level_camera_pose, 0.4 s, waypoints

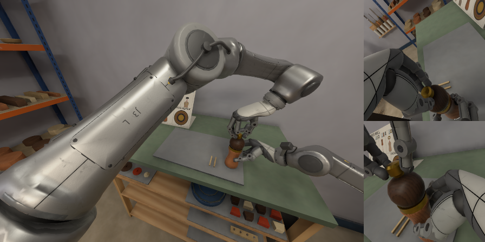R 230 390 386, -80 58 10, 12 0 99, 37, tips 14 24 134, 26 77 135, 7 77 135, -11 46 60. L 226 282 386, 0 100 0, 99 0 -13, 20, tips 16 -32 134, 25 -68 135, 7 -67 136, -10 -43 71. Base. Head 17 30. Camera 461, 0 50 87, 100 0 0
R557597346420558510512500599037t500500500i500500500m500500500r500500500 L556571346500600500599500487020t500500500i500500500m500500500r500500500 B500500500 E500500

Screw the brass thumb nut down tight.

R557599346420559510512500599022t501534489i498483495m500483494 L556571347500600500567500425002t501488497i499505498m499506498r500500497
